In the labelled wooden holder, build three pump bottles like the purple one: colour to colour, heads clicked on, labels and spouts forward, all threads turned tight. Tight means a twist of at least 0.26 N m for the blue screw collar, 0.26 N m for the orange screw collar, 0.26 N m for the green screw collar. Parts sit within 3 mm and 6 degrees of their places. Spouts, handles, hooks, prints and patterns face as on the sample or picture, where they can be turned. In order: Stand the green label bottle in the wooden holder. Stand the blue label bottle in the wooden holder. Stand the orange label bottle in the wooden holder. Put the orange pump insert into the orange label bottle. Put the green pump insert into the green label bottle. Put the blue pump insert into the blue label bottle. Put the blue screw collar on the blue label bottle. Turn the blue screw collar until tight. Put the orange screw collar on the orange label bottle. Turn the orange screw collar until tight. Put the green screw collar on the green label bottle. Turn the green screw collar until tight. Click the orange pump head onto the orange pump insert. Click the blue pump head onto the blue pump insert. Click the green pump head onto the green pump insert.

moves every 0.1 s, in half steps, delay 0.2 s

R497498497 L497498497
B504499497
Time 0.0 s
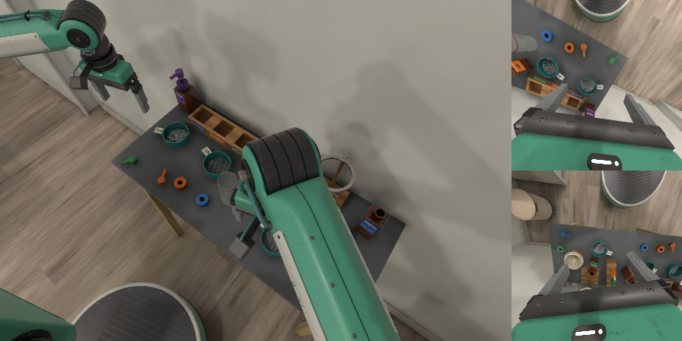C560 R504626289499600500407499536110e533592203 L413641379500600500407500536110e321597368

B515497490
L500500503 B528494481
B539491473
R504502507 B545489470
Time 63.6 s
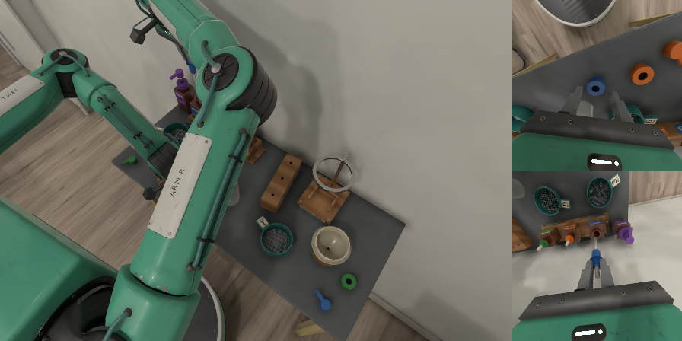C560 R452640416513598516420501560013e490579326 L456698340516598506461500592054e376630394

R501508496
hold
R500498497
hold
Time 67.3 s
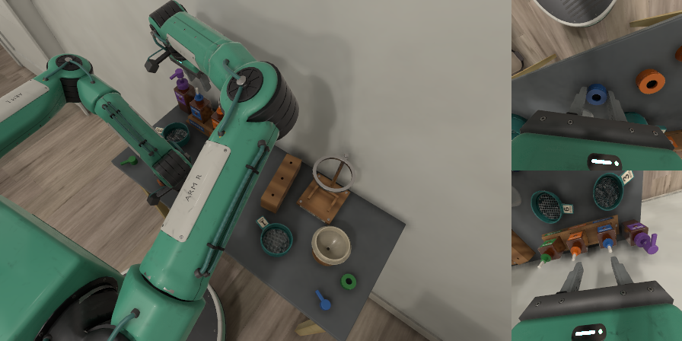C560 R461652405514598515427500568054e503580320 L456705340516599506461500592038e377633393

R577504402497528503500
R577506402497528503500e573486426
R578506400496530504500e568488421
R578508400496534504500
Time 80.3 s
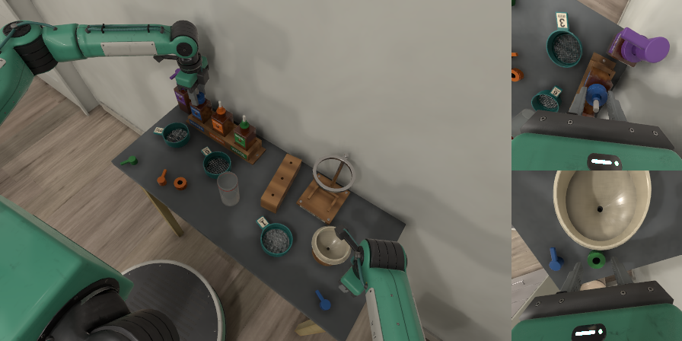C560 R558699280500600500573500568054e542617192 L450676417500600501565499576038e359615399

L497498497499568501500
L496498499500524500500
L496498499500504500500
hold
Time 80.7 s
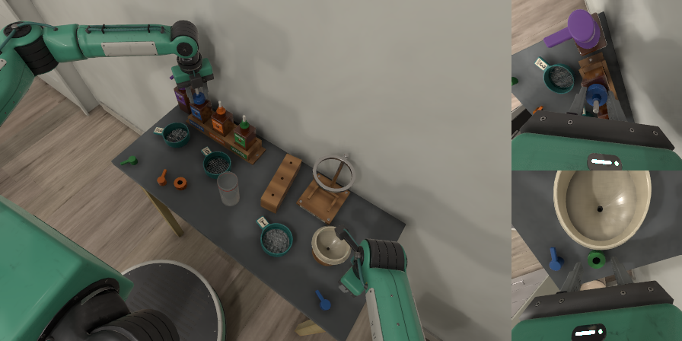C560 R558699280500600500573500568054e542617192 L451676417500600500594500533038e359615399

L497498500499492501510
L496498499499450501500
L496498499500406500500e506498500
L497498500500388500500
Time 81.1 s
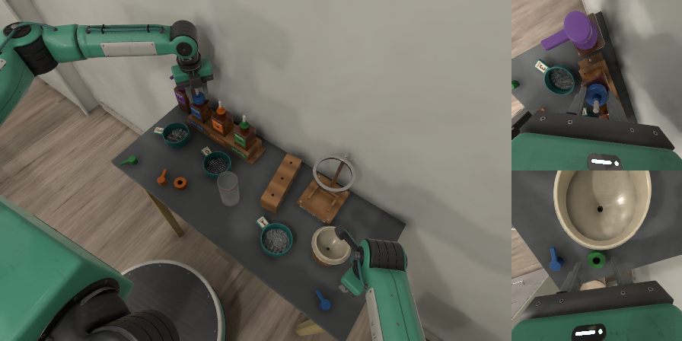C560 R558699280500600500573500568054e542617192 L450676417500600500588500548048e359616399

L499496499500384500500
L499498499500384500500e506498500
L497498500500384500500
L497498500501384499500
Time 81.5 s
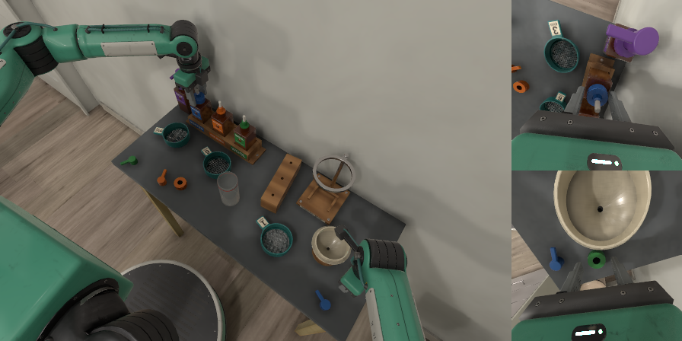C560 R558699280500600500573500568054e543617192 L450676417500600500531500595048e359615399

L497498500501384499500e503500500
L497498500499382499500
L497498500499384499500e503500500
L496500499500384500500
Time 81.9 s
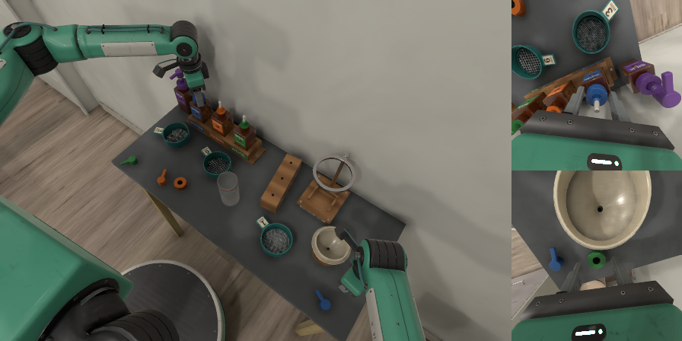C560 R558699280500600500573500568054e543617192 L450675417500600501437500578048e359615399

L499496499501384499500e503498500
L499498499500384497500
L497498500499384499500e501500501
L496500499499384499500
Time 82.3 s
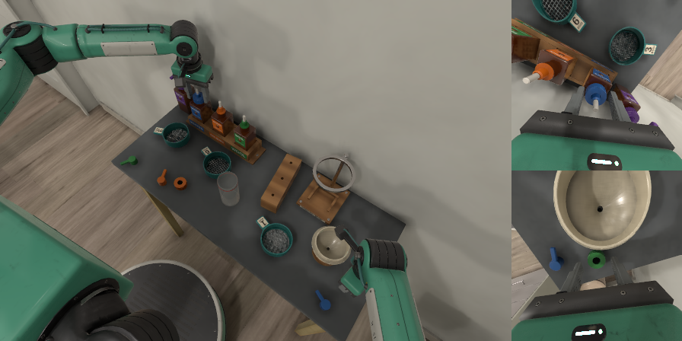C560 R558699280500600500573500568054e543617192 L450675417501600501401500512048e359615399

L497498500501384499500e503500500
L497498500500384500500
L497496500499392499500e504498501
L499498499501432499500
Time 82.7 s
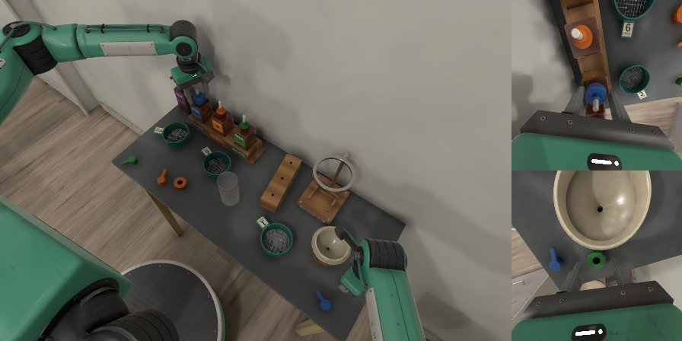C560 R558699280500600500573500568054e543617192 L450676417500600501428501431048e359615399

L497498500501484499487
L497500497500546500500
L496498499499592501500
L497500497499614501500e504502501
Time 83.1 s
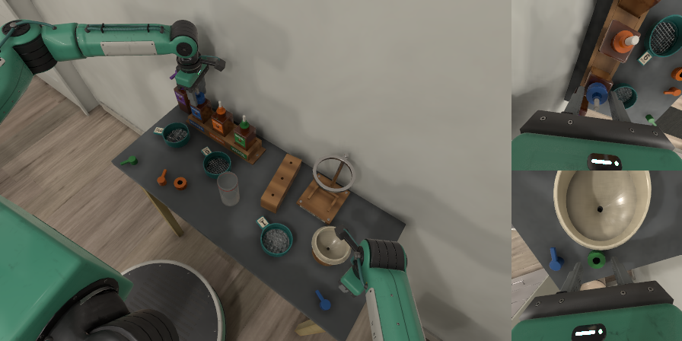C560 R558699280500600500573500568054e543617192 L450675417501600501455501411038e359614399

L497500497500618500500
L497500497501616501500e506500500
L496500499500616503500
L496500499500616503500e506502500
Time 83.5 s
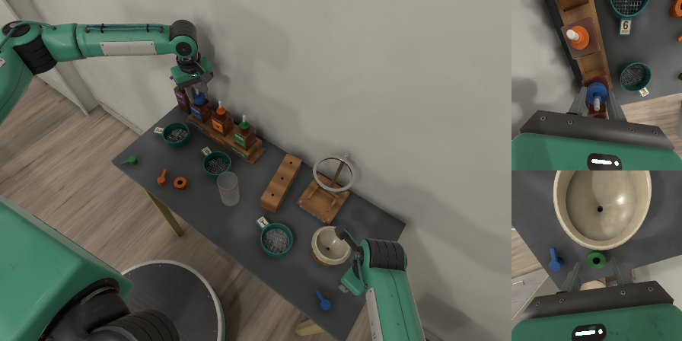C560 R558699280500600500573500568054e542617192 L450675417501600501403502474038e358615400

L496500499500616503500
L496500499500616503500e508500500
L496500499500616503500
L496500499501618501500
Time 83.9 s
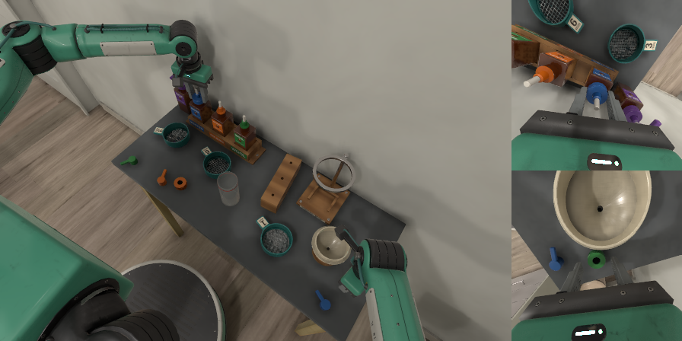C560 R558699280500600500573500568054e542617192 L451676417501600500426501567038e358615399

L496500499501618501500e506500500
L497500500501616501500
L497500500501616501500
L497500500501616501500e508500500
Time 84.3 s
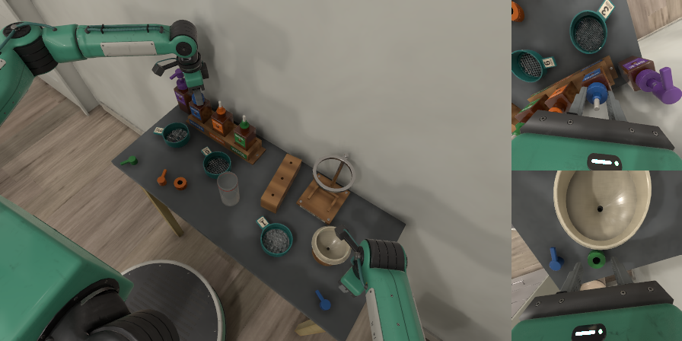C560 R558699280500600500573500568054e542617192 L450676417501600500494500600038e359615399

L496500501501616501500
L496500501501616501500
L497500500500608500500e503498500
L497500500500568500500
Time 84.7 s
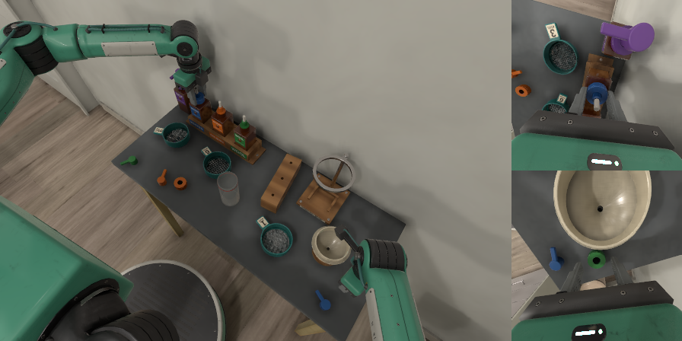C560 R558699280500600500573500568054e543617192 L450676417500600500580500560038e359616399

L497498500501524499500
hold
hold
L497498500500456500510
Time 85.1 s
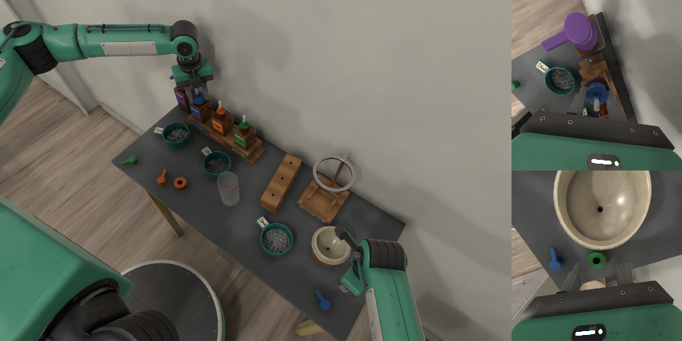C560 R558699280500600500573500568054e543617192 L450676417500600500594500533038e359615399

L497498500500412500500
L499498499501396499500e506500500
L499498499501394499500
L497498497500394500500
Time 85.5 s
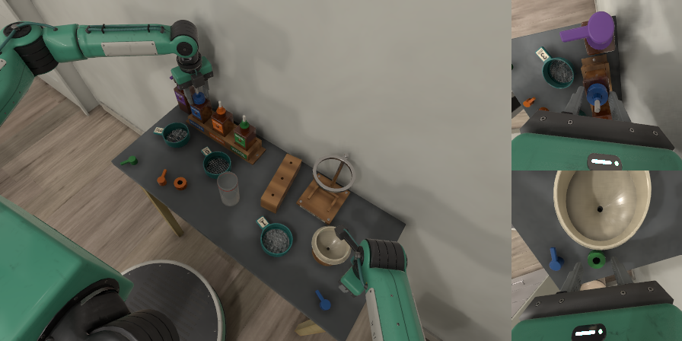C560 R558699280500600500573500568054e542617192 L450676417500600500572500569048e359615399

L496500499500394500500e506500500
L497498500501394499500
L499496499500394497500
L499498499499394499500e506500500
